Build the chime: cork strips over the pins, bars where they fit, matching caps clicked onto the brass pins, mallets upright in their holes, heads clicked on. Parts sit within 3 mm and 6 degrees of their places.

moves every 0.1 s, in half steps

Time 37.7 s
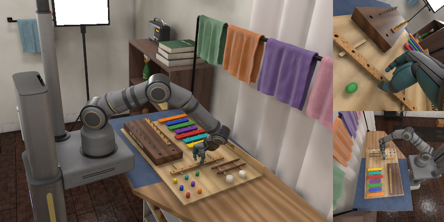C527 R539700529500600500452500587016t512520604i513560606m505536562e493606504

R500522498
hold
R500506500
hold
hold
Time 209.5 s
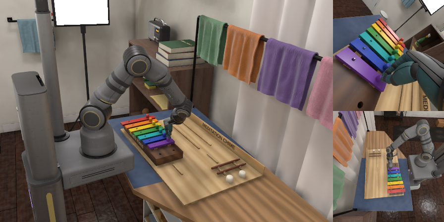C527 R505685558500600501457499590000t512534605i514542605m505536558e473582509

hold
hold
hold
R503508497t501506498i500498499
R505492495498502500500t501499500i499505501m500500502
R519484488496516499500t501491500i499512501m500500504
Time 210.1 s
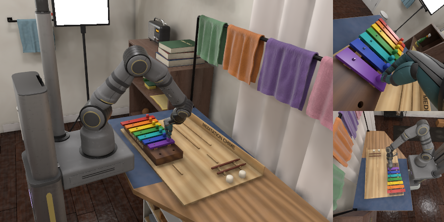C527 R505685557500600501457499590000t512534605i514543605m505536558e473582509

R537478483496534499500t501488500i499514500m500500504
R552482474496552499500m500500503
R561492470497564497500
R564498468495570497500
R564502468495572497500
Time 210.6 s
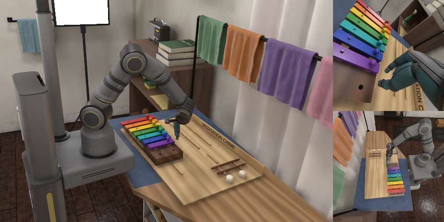C527 R516682552500600498493502600012t512522605i513557605m505536562e469580507

R561502470495572497500
R559502471495570497500
R556502473495570497500
R556502475495570497500
R556502475495570497500
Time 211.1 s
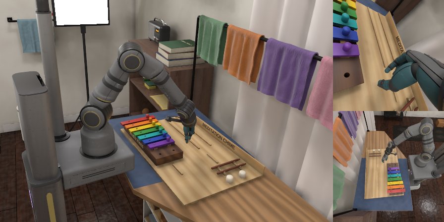C527 R529683546500600493546506589012t513522605i513557605m505536562e467579508

R554502474495570497500
R554504474495570497500
R551504476495572497500
R551506476494572499500
R551506476494572499500
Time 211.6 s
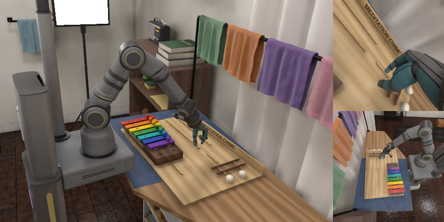C527 R540684540496599490585508551012t513522605i513557605m505536562e468579516

R553506476495570497500
R554504474495570497500
R554504474493570496500
R554504474493572496500
R556504475493572496500
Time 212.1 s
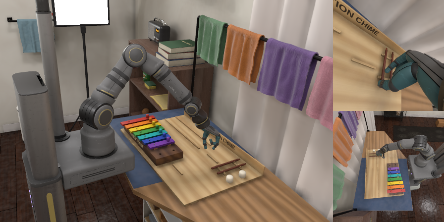C527 R552685534492599490600508500012t513522605i513557605m505536562e467589543

R556504475493572496500
R556508473493570496500
R556510473493570496500
R559514469495572497500
R560518468495572497500
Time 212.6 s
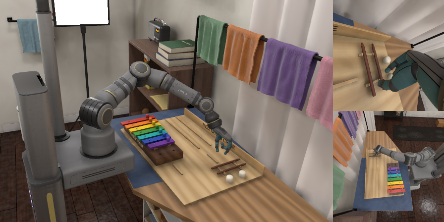C527 R565687529489599490585504448012t513522605i513557605m505536562e473615559

R562524468495572497500
R559530469495568497500
R545536476497556497500
R529536484499540498500
R512524495499522498500
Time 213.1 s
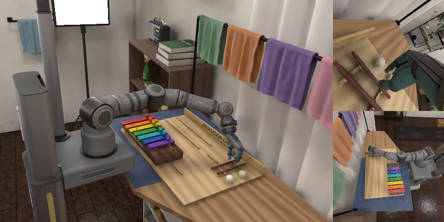C527 R576693523486599492552501415012t513522605i513557605m505536562e488634547

hold
hold
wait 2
R500500500
hold
R500502500
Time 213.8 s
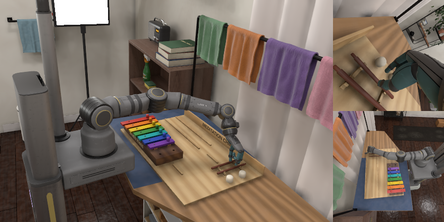C527 R576695523487599493549500413012t513522605i513557605m505536562e490636545

hold
R500500500
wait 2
R498514500
R498528500
R498538500
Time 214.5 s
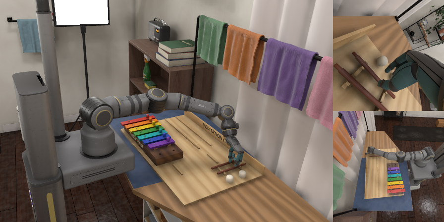C527 R576697523487599493549500413012t513522605i513557605m505536562e490637545

R500536500
R500530500
R500522498
R500514498
hold
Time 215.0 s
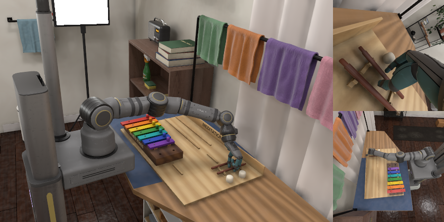C527 R576703523487599492549500413012t513522605i513557605m505536562e490640543

R500500500
hold
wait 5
Rt500507500i500495500
hold
Ri500495500
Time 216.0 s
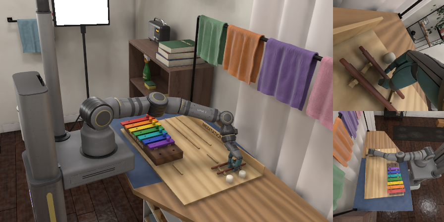C527 R576704523487599493549500413006t513526605i513554606m505536562e490640543

Rt500506500i500495500
Rt500505500i500495500
Rt500506500i501494500
Rt500503499i500498499
Rt501507498i501494498m500500499
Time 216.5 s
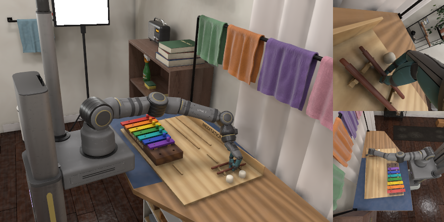C527 R576704523487599493549500413000t513531606i513549606m505536562e490640543

R500494498t501507497m500500497
R500480498t500508497i501493498
R500460498506498501500m500500497e496480509
R498440500516492502500t500507498m500500497
R490422498530486503500
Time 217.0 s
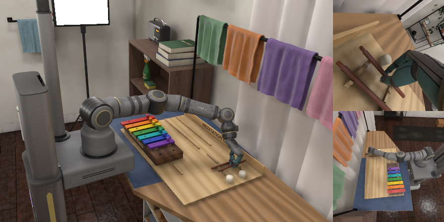C527 R576698523486599496550503413000t512532604i513549606m505537559e489637545

R479410501545478503500
R466410504553474501500t501507498m500500498
R455416507558470500500
R446428511558470498500
R439438514559470496500
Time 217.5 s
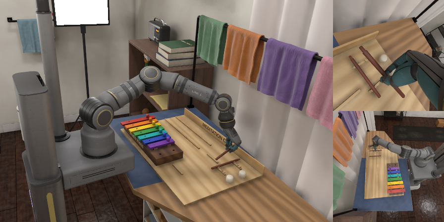C527 R568679526483594531565534432000t512532605i513549606m505537556e483610546

R435448515559470494500e463396451
R432456516560468492500e467410442
R432462518558468490500
R430468517557470487500
R429474519557470485500
